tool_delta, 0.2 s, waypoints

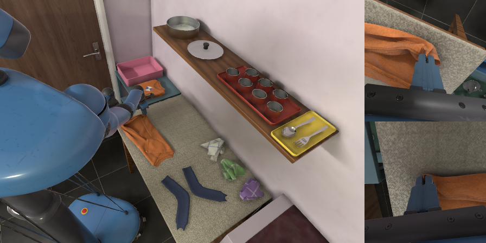R -194 1112 1059, 12 99 10, 65 0 -76, 3. L -332 1087 947, 25 96 -10, -63 24 74, 2. Base. Camera 1147, 5 75 66, 100 -7 0

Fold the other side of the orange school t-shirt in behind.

R500500500500500500498 L486503507500498500499 B500500500
